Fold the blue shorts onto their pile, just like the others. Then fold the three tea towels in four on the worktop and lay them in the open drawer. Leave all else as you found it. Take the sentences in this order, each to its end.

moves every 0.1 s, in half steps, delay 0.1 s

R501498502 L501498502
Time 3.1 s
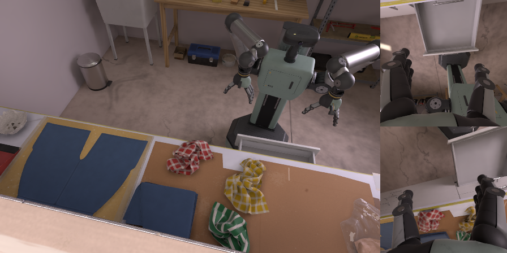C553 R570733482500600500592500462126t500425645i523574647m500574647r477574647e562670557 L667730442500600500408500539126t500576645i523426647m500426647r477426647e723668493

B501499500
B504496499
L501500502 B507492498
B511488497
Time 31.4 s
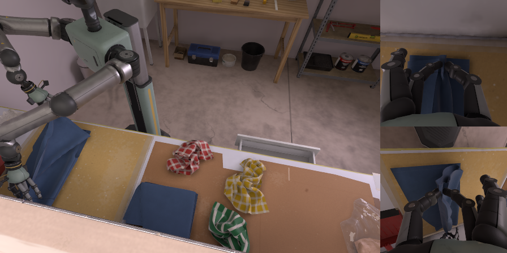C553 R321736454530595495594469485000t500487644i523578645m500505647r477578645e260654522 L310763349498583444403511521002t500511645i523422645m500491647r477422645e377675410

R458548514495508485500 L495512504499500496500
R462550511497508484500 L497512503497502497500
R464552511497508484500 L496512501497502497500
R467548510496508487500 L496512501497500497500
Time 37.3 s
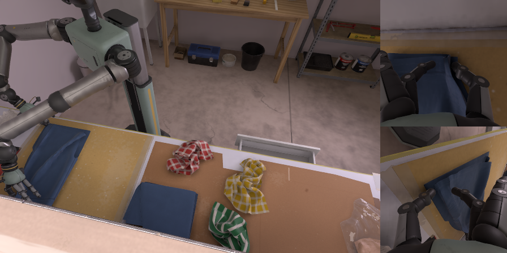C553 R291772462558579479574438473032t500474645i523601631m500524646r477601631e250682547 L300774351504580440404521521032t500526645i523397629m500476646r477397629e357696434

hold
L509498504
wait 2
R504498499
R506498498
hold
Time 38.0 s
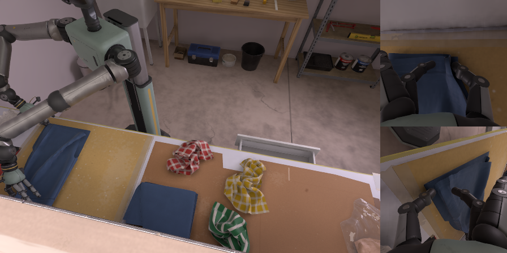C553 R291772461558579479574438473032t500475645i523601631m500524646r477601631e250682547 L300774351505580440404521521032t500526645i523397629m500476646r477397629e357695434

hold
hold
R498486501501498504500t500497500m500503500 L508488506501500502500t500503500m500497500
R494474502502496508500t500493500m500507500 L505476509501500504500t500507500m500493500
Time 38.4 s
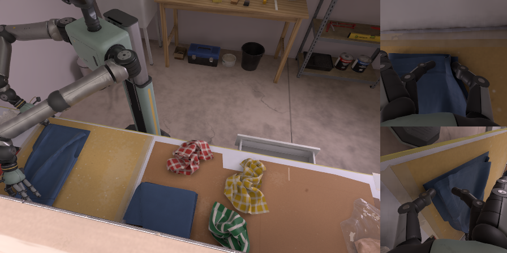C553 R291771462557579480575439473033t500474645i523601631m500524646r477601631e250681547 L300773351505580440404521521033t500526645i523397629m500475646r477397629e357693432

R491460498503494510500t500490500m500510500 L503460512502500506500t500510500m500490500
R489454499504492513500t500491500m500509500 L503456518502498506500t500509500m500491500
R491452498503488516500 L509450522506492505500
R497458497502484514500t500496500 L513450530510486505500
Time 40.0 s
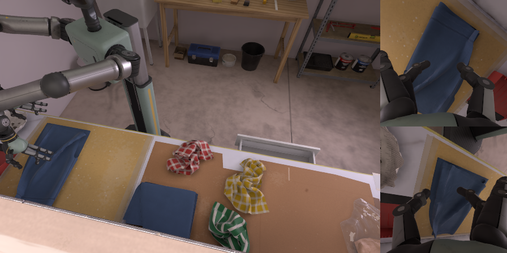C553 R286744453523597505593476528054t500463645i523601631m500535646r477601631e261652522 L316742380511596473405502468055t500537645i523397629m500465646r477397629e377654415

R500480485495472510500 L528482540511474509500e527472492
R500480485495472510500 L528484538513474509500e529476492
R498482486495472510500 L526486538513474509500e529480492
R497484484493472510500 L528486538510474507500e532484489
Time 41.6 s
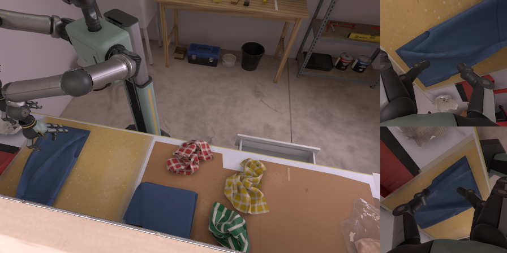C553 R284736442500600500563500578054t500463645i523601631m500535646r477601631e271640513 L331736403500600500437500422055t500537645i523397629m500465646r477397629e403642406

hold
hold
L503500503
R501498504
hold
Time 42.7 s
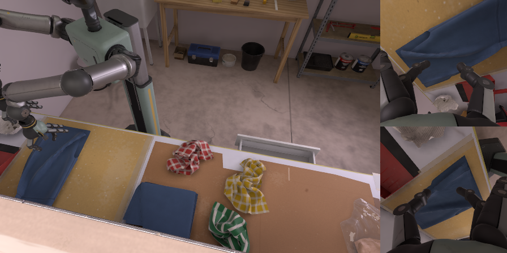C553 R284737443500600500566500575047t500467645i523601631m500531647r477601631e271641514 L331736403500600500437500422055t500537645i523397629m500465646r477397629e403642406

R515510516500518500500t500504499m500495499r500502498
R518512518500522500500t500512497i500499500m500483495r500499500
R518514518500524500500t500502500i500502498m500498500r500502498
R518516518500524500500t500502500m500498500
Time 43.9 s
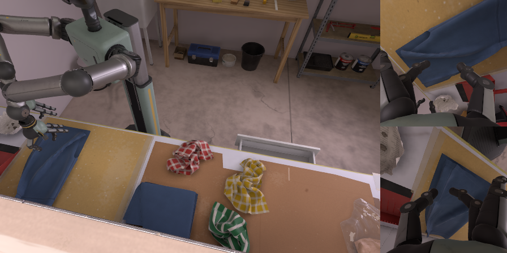C553 R294750453500600500595500532024t500479645i523598633m500520646r477602630e265651515 L331736403500600500437500422055t500537645i523397629m500465646r477397629e403643406

R514528513500524500500t500499500i500504496r500501499e496516495
R514530513500524500500r500501500
R512530513498526501500i500504496
R512532513500524500500i500502498
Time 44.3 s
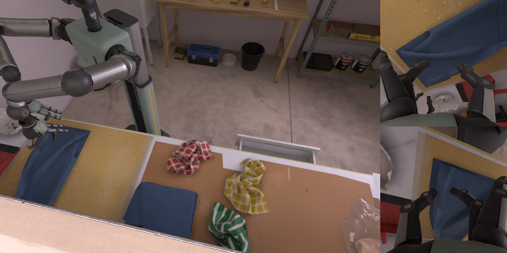C553 R297756455500600500599500516025t500478645i523599632m500521646r477603629e264654514 L331736403500600500437500422055t500537645i523397629m500465646r477397629e403643406

R512534511500524500500
R511536509500522500500
R509532508500518500500
R506528507500516500500i500503498
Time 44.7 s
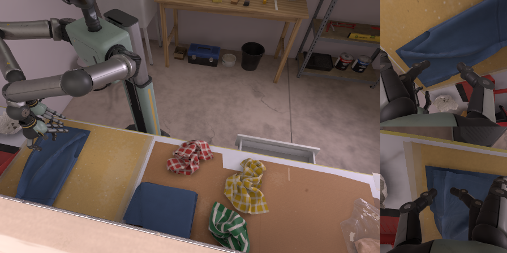C553 R299763457500600500600500498026t500478645i523598633m500521646r477603629e263659513 L331736403500600500437500422055t500537645i523397629m500465646r477397629e403643406

R506520507500512500500 L502498501
R504514505498508501500i500504496
Ri500503497
R501500504500502500500
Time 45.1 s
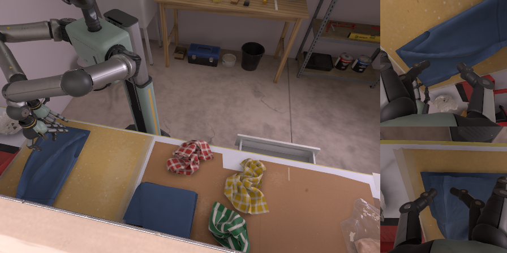C553 R300769458500600500599500488026t500478645i523600631m500521646r477602629e262663512 L331736403500600500437500422055t500537645i523397629m500465646r477397629e403643406

hold
hold
R502504501
R502510501
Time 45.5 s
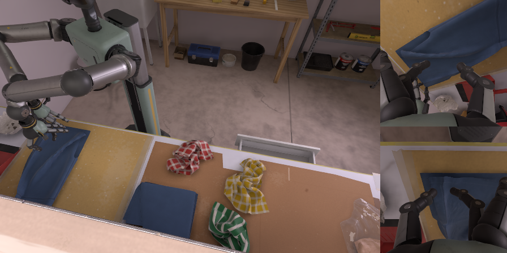C553 R300769458500600500599500487026t500478645i523602629m500521646r477602629e262663512 L331736403500600500437500422055t500537645i523397629m500465646r477397629e403643406

R501514502
R501516502
R501516504
R503516503e505504490
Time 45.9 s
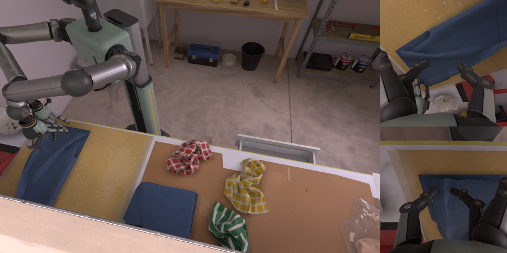C553 R300772458500600500599500487026t500478645i523602629m500521646r477602629e262665512 L331736403500600500437500422055t500537645i523397629m500465646r477397629e403643406

R502514501e505504490
R502510501
R501506502
hold
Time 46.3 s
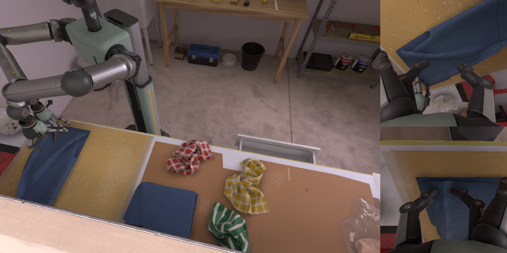C553 R300775458500600500599500488025t500478645i523602629m500521646r477602629e263667511 L331736403500600500437500422055t500537645i523397629m500465646r477397629e403642406

hold
Rt500501500m500499500
Rt500505500m500496500
hold
Rm500496500
Rt500505500m500495500
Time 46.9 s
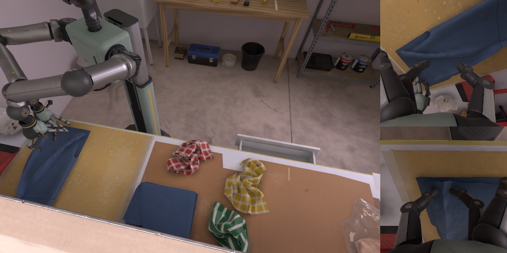C553 R300775458500600500599500488020t500481645i523602629m500519646r477602629e263667511 L331736403500600500437500422055t500537645i523397629m500465646r477397629e403643406

hold
Rt500505500m500495500
Rt500505500m500495500
Rt500505500m500495500
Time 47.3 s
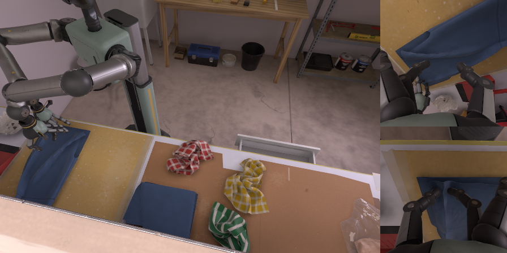C553 R300775458500600500599500487011t500485645i523602629m500514647r477602629e263667511 L331736403500600500437500422055t500537645i523397629m500465646r477397629e403643406

Rt500505500m500495500
Rt500505500m500495500
Rt500505500m500494500
Rt500505500m500494500
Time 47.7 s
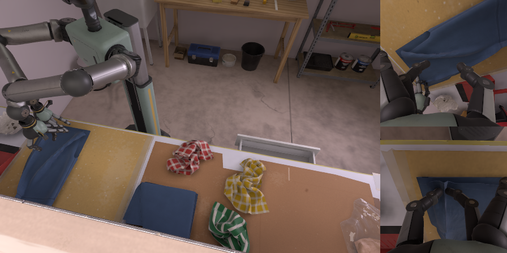C553 R300775458500600500599500488003t500490645i523602629m500510647r477602629e263667511 L331736403500600500437500422055t500537645i523397629m500465646r477397629e403642406

Rt500506500m500493499
Rt500506498m500490496
Rt500516492i500496504m500476487r500497502
Rt500524486i500494505m500464477r500494505
Rt500526484i500494505m500460473r500494505
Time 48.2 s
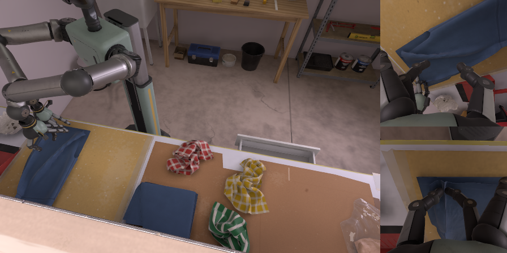C553 R300775458500600500599500488000t500491646i523601631m500509648r477600631e263667511 L331736403500600500437500422055t500537645i523397629m500465646r477397629e403643406

Ri500494505m500461474r500494505
Ri500494505r500494505
Ri500493505r500493505
Rr500494504
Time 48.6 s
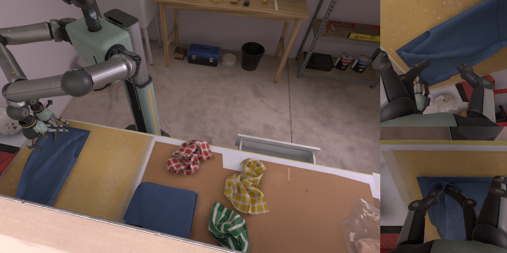C553 R300775458500600500599500488000t500492646i523594637m500509648r477594637e263667511 L331736403500600500437500422055t500537645i523397629m500465646r477397629e403643406

hold
Ri500496502r500496502
Ri500495503r500496502
Ri500495503r500495502
Ri500495503r500495503
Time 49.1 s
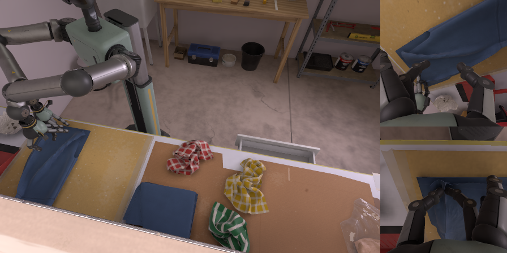C553 R300775458500600500599500488000t500492646i523587641m500509648r477586641e263667511 L331736403500600500437500422055t500537645i523397629m500465646r477397629e403643406

Rr500495503
Ri500498501r500495502
Rr500498501
Rr500499500
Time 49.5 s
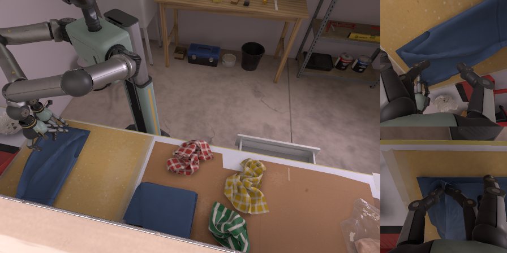C553 R300775458500600500599500488000t500492646i523582644m500509648r477579645e263667511 L331736403500600500437500422055t500537645i523397629m500465646r477397629e403643406

Ri500499500r500499500
R499498502
R495494504i500499500
R493492504i500498501
R493490504i500497501
R493490506
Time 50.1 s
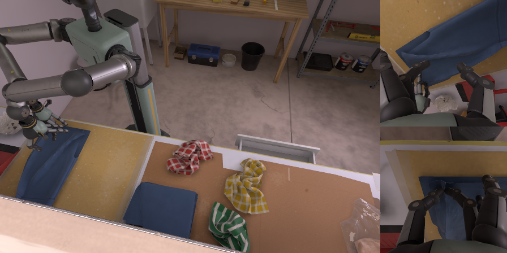C553 R299774459500600500599500488000t500492646i523580644m500509648r477578645e262666512 L331736403500600500437500422055t500537645i523397629m500465646r477397629e403643406

R493490506
hold
hold
hold
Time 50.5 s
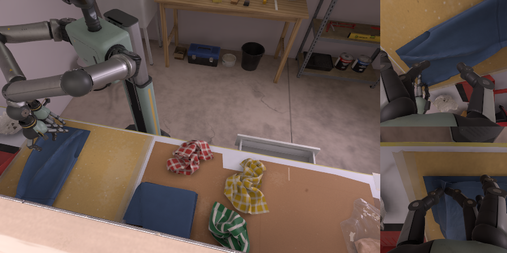C553 R297773459500600500599500488000t500492646i523577645m500509648r477578645e261665513 L331736403500600500437500422055t500537645i523397629m500465646r477397629e403642406

R499498502
R497498503499500498500
R495496504498502494500
R493496504500502492500
R492498507499502490500
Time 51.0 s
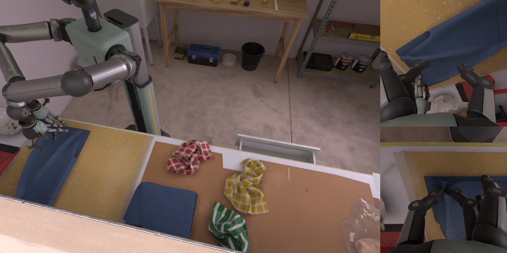C553 R296772459503600499599497487000t500492646i523577645m500509648r477578645e260665516 L331736403500600500437500422055t500537645i523397629m500465646r477397629e403642406

R492498507497504490500
R489498505497504490500
R489498505499504488500
R492498507499504488500
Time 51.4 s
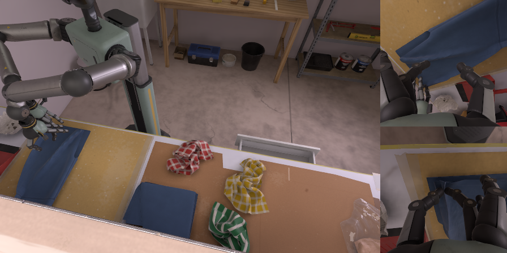C553 R294772460511599498598489485000t500492646i523577645m500509648r477578645e257667522 L331736403500600500437500422055t500537645i523397629m500465646r477397629e403642406

R492500507499504490500
R492500507499502490500
R492500507497502488500
R491500505497502488500
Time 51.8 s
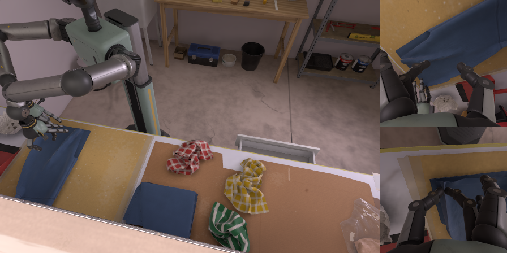C553 R292772461518598497597482483000t500492646i523577645m500509648r477578645e255668526 L331736403500600500437500422055t500537645i523397629m500465646r477397629e403642406

R490502507497502490500
R490502507497502490500
R492504507499502488500
R493504504499502490500
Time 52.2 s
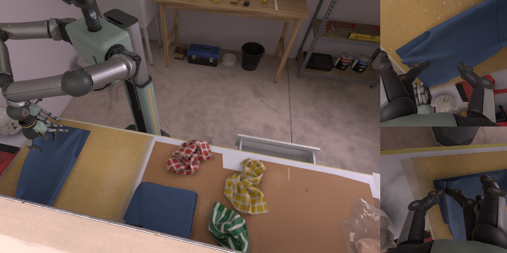C553 R290773462526596494595473482000t500492646i523577645m500509648r477578645e253671532 L331736403500600500437500422055t500537645i523397629m500465646r477397629e403642406

R495504504498502492500
R497502505498502494500
R497500505499502496500
hold
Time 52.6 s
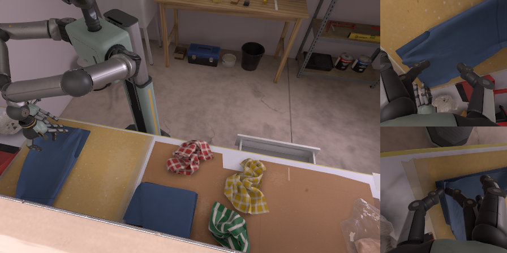C553 R288774463533594493592466481000t500492646i523577645m500509648r477578645e252673535 L331736403500600500437500422055t500537645i523397629m500465646r477397629e403642406

hold
hold
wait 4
R499500502
R497500503
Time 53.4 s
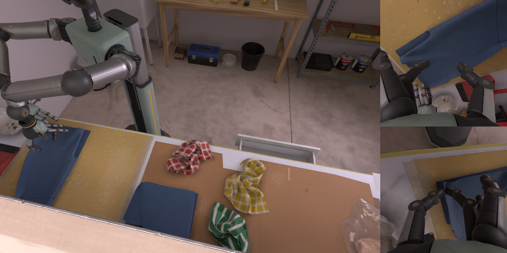C553 R288774463533594492592466480000t500492646i523577645m500509648r477578645e252673536 L331736403500600500437500422055t500537645i523397629m500465646r477397629e403642406

R495502504
R493502504
hold
hold
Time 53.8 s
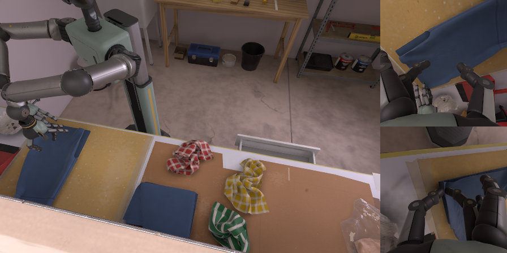C553 R286775464533594492592466480000t500492646i523577645m500509648r477578645e252673536 L331736403500600500437500422055t500537645i523397629m500465646r477397629e403642406

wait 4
Rt500522487i500503499m500464477r500502499
R501496502t500509494i500512494m500481489r500511494
R501494502t500493498i500519489m500503497r500517490
Rt500487500i500518488m500511499r500519488
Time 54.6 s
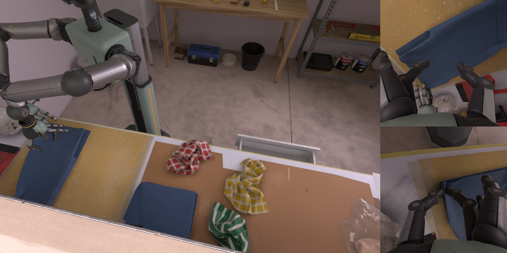C553 R286774464533594493592466480000t500491645i523584642m500509647r477584642e252673536 L331736403500600500437500422055t500537645i523397629m500465646r477397629e403642406

R501496502t500486500i500513491m500513499r500516489
R501494502i500509493m500510501
Rt500495500
R502496499t500499500m500501500
